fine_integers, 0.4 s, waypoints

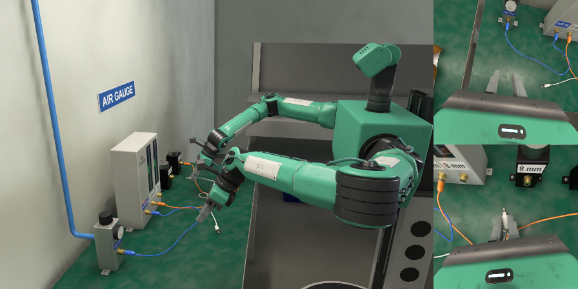R 727 -209 88, 52 12 -85, 22 -98 -1, 12. L 598 304 212, 53 -3 -85, -5 -100 1, 28. Camera 455 1135 734, 12 -93 -34, -99 -12 1
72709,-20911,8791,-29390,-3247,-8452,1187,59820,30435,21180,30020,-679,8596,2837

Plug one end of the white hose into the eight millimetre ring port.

77328,-24949,6732,-30287,535,-8681,40,59836,30529,21134,30017,-758,8619,2837
